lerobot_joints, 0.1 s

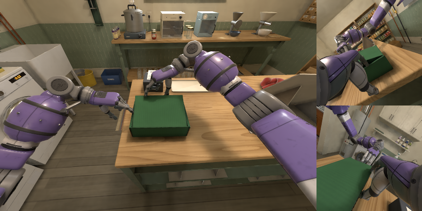R joints 95 19 -52 64 109 -86 -63, 537 10 991, -15 27 -95, -22 93 30, 50, tips 18 4 125, 15 94 125, 6 44 74, -10 40 66. L joints 56 44 -17 100 104 -82 -59, 462 152 944, 3 -40 -92, -5 92 -40, 52, tips 15 -1 125, 15 -92 125, 7 -44 74, -10 -40 66. Torso joints 416. Base. Head 0 46. Camera 171 0 1299, 70 0 -72, 0 -100 0
{"right_j1.pos": 95.2, "right_j2.pos": 18.9, "right_j3.pos": -52.5, "right_j4.pos": 64.1, "right_j5.pos": 108.9, "right_j6.pos": -86.4, "right_j7.pos": -62.8, "right_grip.pos": 52, "right_thumb_x.pos": 18.0, "right_thumb_y.pos": 3.5, "right_thumb_z.pos": 124.6, "right_index_x.pos": 14.8, "right_index_y.pos": 93.5, "right_index_z.pos": 125.1, "right_middle_x.pos": 6.2, "right_middle_y.pos": 43.6, "right_middle_z.pos": 74.2, "right_ring_x.pos": -10.0, "right_ring_y.pos": 40.3, "right_ring_z.pos": 66.2, "left_j1.pos": 55.8, "left_j2.pos": 43.5, "left_j3.pos": -17.1, "left_j4.pos": 99.8, "left_j5.pos": 104.2, "left_j6.pos": -81.7, "left_j7.pos": -58.6, "left_grip.pos": 54, "left_thumb_x.pos": 15.0, "left_thumb_y.pos": -1.5, "left_thumb_z.pos": 124.5, "left_index_x.pos": 15.2, "left_index_y.pos": -92.4, "left_index_z.pos": 125.4, "left_middle_x.pos": 6.6, "left_middle_y.pos": -43.7, "left_middle_z.pos": 74.0, "left_ring_x.pos": -9.8, "left_ring_y.pos": -39.9, "left_ring_z.pos": 66.3, "t1.pos": 416.4, "forward.pos": 0.0, "left.pos": 0.0, "turn_left.pos": 0.0, "pan.pos": 0.0, "tilt.pos": 45.8}

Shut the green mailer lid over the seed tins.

{"right_j1.pos": 99.5, "right_j2.pos": 16.9, "right_j3.pos": -56.0, "right_j4.pos": 61.8, "right_j5.pos": 105.2, "right_j6.pos": -90.4, "right_j7.pos": -61.9, "right_grip.pos": 50, "right_thumb_x.pos": 20.1, "right_thumb_y.pos": 3.6, "right_thumb_z.pos": 124.6, "right_index_x.pos": 15.0, "right_index_y.pos": 90.6, "right_index_z.pos": 124.8, "right_middle_x.pos": 6.2, "right_middle_y.pos": 43.6, "right_middle_z.pos": 74.3, "right_ring_x.pos": -10.0, "right_ring_y.pos": 40.3, "right_ring_z.pos": 66.3, "left_j1.pos": 55.9, "left_j2.pos": 43.5, "left_j3.pos": -17.9, "left_j4.pos": 99.7, "left_j5.pos": 103.0, "left_j6.pos": -82.0, "left_j7.pos": -58.4, "left_grip.pos": 38, "left_thumb_x.pos": 14.9, "left_thumb_y.pos": -1.2, "left_thumb_z.pos": 124.5, "left_index_x.pos": 16.2, "left_index_y.pos": -79.5, "left_index_z.pos": 126.8, "left_middle_x.pos": 6.6, "left_middle_y.pos": -43.7, "left_middle_z.pos": 74.1, "left_ring_x.pos": -9.9, "left_ring_y.pos": -39.9, "left_ring_z.pos": 66.4, "t1.pos": 416.0, "forward.pos": -0.1, "left.pos": -0.1, "turn_left.pos": 0.0, "pan.pos": -0.1, "tilt.pos": 45.8}
